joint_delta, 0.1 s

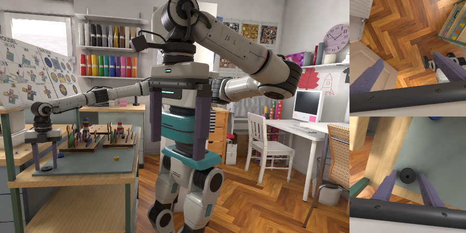R joints 78 25 -87 47 -96 82 -51, 615 -266 29, 0 0 -100, -95 30 0, 56. L joints 106 65 -83 87 96 -112 24, 456 420 288, 0 0 -100, 0 -100 0, 128. Torso joints 387. Base. Camera 717 717 416, -65 -74 -17, -76 65 4

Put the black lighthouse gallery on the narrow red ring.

R497499499498499496499500 B500500500
